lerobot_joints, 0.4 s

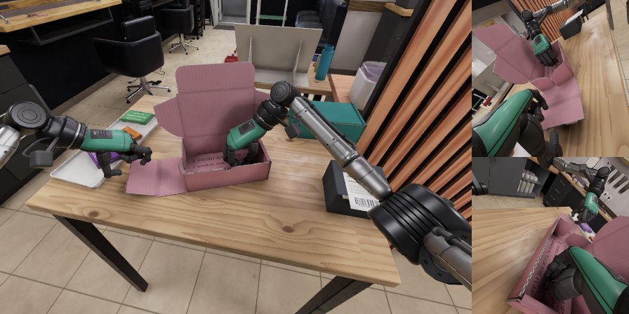R joints 62 21 -39 72 77 -90 -62, 559 -73 15, -1 -1 -100, -10 100 -1, 0, tips 15 41 121, 20 53 123, 4 57 123, -12 61 121, -28 63 109. L joints 45 43 -24 91 83 -79 -47, 548 210 35, 4 -10 -99, -37 92 -11, 29, tips 16 -17 107, 16 -77 108, 6 -44 75, -10 -40 66, -22 -39 60. Torso joints 202. Base. Head -6 34. Camera 161 -9 434, 72 -9 -69, -10 -99 2
{"right_j1.pos": 61.9, "right_j2.pos": 20.7, "right_j3.pos": -39.4, "right_j4.pos": 72.0, "right_j5.pos": 77.3, "right_j6.pos": -90.2, "right_j7.pos": -62.5, "right_grip.pos": 0, "right_thumb_x.pos": 14.8, "right_thumb_y.pos": 41.2, "right_thumb_z.pos": 121.4, "right_index_x.pos": 20.5, "right_index_y.pos": 53.3, "right_index_z.pos": 122.7, "right_middle_x.pos": 4.4, "right_middle_y.pos": 56.5, "right_middle_z.pos": 123.0, "right_ring_x.pos": -12.5, "right_ring_y.pos": 60.9, "right_ring_z.pos": 121.3, "right_little_x.pos": -27.7, "right_little_y.pos": 63.2, "right_little_z.pos": 109.0, "left_j1.pos": 45.2, "left_j2.pos": 43.2, "left_j3.pos": -23.8, "left_j4.pos": 91.1, "left_j5.pos": 83.4, "left_j6.pos": -78.7, "left_j7.pos": -47.1, "left_grip.pos": 30, "left_thumb_x.pos": 16.4, "left_thumb_y.pos": -16.6, "left_thumb_z.pos": 106.9, "left_index_x.pos": 16.0, "left_index_y.pos": -77.4, "left_index_z.pos": 107.8, "left_middle_x.pos": 6.2, "left_middle_y.pos": -43.6, "left_middle_z.pos": 74.7, "left_ring_x.pos": -9.9, "left_ring_y.pos": -40.1, "left_ring_z.pos": 65.6, "left_little_x.pos": -21.5, "left_little_y.pos": -38.9, "left_little_z.pos": 60.1, "t1.pos": 202.5, "forward.pos": 0.0, "left.pos": 0.0, "turn_left.pos": 0.0, "pan.pos": -6.1, "tilt.pos": 34.0}

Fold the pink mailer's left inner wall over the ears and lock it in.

{"right_j1.pos": 61.2, "right_j2.pos": 20.4, "right_j3.pos": -39.8, "right_j4.pos": 70.6, "right_j5.pos": 76.9, "right_j6.pos": -89.5, "right_j7.pos": -63.6, "right_grip.pos": 8, "right_thumb_x.pos": 14.9, "right_thumb_y.pos": 37.0, "right_thumb_z.pos": 123.3, "right_index_x.pos": 20.6, "right_index_y.pos": 58.2, "right_index_z.pos": 124.4, "right_middle_x.pos": 4.3, "right_middle_y.pos": 59.5, "right_middle_z.pos": 124.6, "right_ring_x.pos": -12.5, "right_ring_y.pos": 60.8, "right_ring_z.pos": 121.3, "right_little_x.pos": -27.8, "right_little_y.pos": 63.2, "right_little_z.pos": 109.1, "left_j1.pos": 39.6, "left_j2.pos": 41.1, "left_j3.pos": -20.7, "left_j4.pos": 88.7, "left_j5.pos": 87.3, "left_j6.pos": -73.0, "left_j7.pos": -54.0, "left_grip.pos": 30, "left_thumb_x.pos": 16.3, "left_thumb_y.pos": -16.4, "left_thumb_z.pos": 107.0, "left_index_x.pos": 15.9, "left_index_y.pos": -77.2, "left_index_z.pos": 107.9, "left_middle_x.pos": 6.3, "left_middle_y.pos": -43.6, "left_middle_z.pos": 74.9, "left_ring_x.pos": -10.0, "left_ring_y.pos": -40.1, "left_ring_z.pos": 65.6, "left_little_x.pos": -21.3, "left_little_y.pos": -38.9, "left_little_z.pos": 60.2, "t1.pos": 201.6, "forward.pos": 0.0, "left.pos": 0.1, "turn_left.pos": 0.0, "pan.pos": -6.0, "tilt.pos": 34.0}
